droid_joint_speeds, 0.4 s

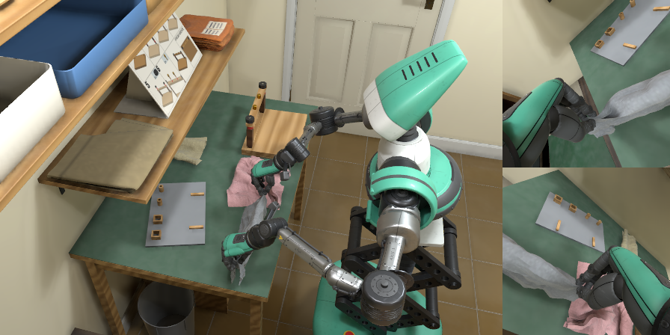R joints 71 18 -69 113 28 -103 74, 477 39 129, 2 1 -100, 100 0 2, 0, tips 16 34 124, 23 45 124, 5 45 124, -13 47 121, -27 49 109. L joints 97 90 -92 125 61 -55 43, 484 334 127, 2 0 -100, -100 2 -2, 0, tips 15 -34 124, 23 -47 124, 4 -48 126, -12 -47 122, -28 -49 110. Torso joints 197. Base. Camera 238 1164 1286, 17 -72 -67, -97 -24 0

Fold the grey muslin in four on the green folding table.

[0.08, -0.04, 0.12, 0.06, 0.10, -0.16, -0.03, 1.00, 0.000, 0.000, 0.000, 0.000, 0.000, 0.000, 0.000, 0.000, 0.000, 0.000, 0.000, 0.000, 0.000, 0.000, 0.000, 0.08, 0.07, 0.14, 0.07, 0.18, -0.16, -0.09, 1.00, 0.000, 0.000, 0.000, 0.000, 0.000, 0.000, 0.000, 0.000, 0.000, 0.000, 0.000, 0.000, 0.000, 0.000, 0.000, 0.000, 0.000, 0.000, 0.000]
